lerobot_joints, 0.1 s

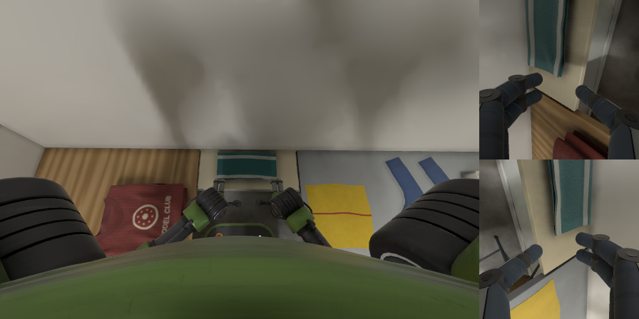R joints -32 -35 119 -1 -82 34, 303 -141 106, 66 -1 -75, 75 -1 66, 40, tips 0 -29 146, 12 28 147, -12 28 147. L joints -48 -29 116 -1 -85 47, 303 77 107, 66 -2 -75, -75 2 -67, 40, tips 0 29 145, 12 -28 146, -12 -28 146. Torso joints 782. Base. Head 0 68. Camera 87 0 963, 38 0 -93, 0 -100 0
{"right_j1.pos": -32.5, "right_j2.pos": -35.1, "right_j3.pos": 118.7, "right_j4.pos": -0.9, "right_j5.pos": -82.5, "right_j6.pos": 33.5, "right_grip.pos": 32, "right_thumb_x.pos": 0.0, "right_thumb_y.pos": -29.3, "right_thumb_z.pos": 145.6, "right_index_x.pos": 11.5, "right_index_y.pos": 28.3, "right_index_z.pos": 146.5, "right_middle_x.pos": -11.5, "right_middle_y.pos": 28.1, "right_middle_z.pos": 146.5, "left_j1.pos": -47.9, "left_j2.pos": -29.2, "left_j3.pos": 115.9, "left_j4.pos": -1.0, "left_j5.pos": -85.3, "left_j6.pos": 46.5, "left_grip.pos": 32, "left_thumb_x.pos": 0.0, "left_thumb_y.pos": 29.0, "left_thumb_z.pos": 145.3, "left_index_x.pos": 11.5, "left_index_y.pos": -28.2, "left_index_z.pos": 146.3, "left_middle_x.pos": -11.5, "left_middle_y.pos": -28.2, "left_middle_z.pos": 146.5, "t1.pos": 782.2, "forward.pos": 0.0, "left.pos": 0.0, "turn_left.pos": 0.0, "pan.pos": -0.1, "tilt.pos": 67.9}

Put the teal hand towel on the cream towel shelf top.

{"right_j1.pos": -35.9, "right_j2.pos": -38.2, "right_j3.pos": 126.9, "right_j4.pos": -0.7, "right_j5.pos": -87.9, "right_j6.pos": 36.8, "right_grip.pos": 32, "right_thumb_x.pos": 0.0, "right_thumb_y.pos": -29.8, "right_thumb_z.pos": 146.0, "right_index_x.pos": 11.5, "right_index_y.pos": 28.1, "right_index_z.pos": 146.6, "right_middle_x.pos": -11.5, "right_middle_y.pos": 28.3, "right_middle_z.pos": 146.6, "left_j1.pos": -51.3, "left_j2.pos": -31.5, "left_j3.pos": 124.0, "left_j4.pos": -0.7, "left_j5.pos": -91.5, "left_j6.pos": 49.9, "left_grip.pos": 32, "left_thumb_x.pos": 0.0, "left_thumb_y.pos": 28.8, "left_thumb_z.pos": 145.3, "left_index_x.pos": 11.5, "left_index_y.pos": -28.4, "left_index_z.pos": 146.2, "left_middle_x.pos": -11.5, "left_middle_y.pos": -28.3, "left_middle_z.pos": 146.4, "t1.pos": 782.1, "forward.pos": 0.0, "left.pos": 0.0, "turn_left.pos": 0.0, "pan.pos": -0.2, "tilt.pos": 67.9}
